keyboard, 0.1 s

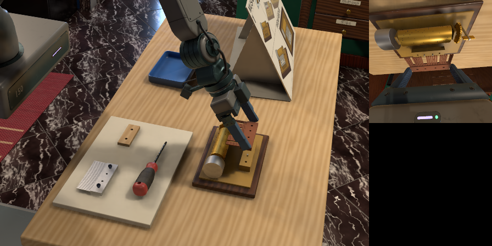R 178 802 1097, 54 83 -14, 25 0 97, 99. Base. Camera 898, 2 58 81, 100 -4 0

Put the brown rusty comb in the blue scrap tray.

> a9 r5 w20 x10
